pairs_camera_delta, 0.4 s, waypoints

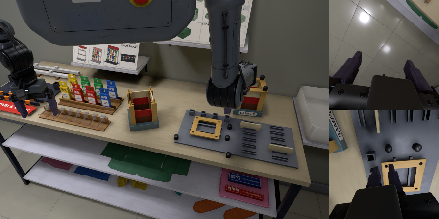R 294 2 1088, 0 79 61, -19 60 -78, 20. L -441 10 822, 1 79 61, 99 -8 9, 94. Base. Camera 1555, -1 -79 -61

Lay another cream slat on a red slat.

R: position x=+107 y=+36 z=-4 rotation rx=+0.3 ry=+4.8 rz=+3.1 | L: position x=+0 y=+0 z=+0 rotation rx=+0.0 ry=+0.0 rz=+0.0 | base forward=+0 left=+0 turn_left=+0.0
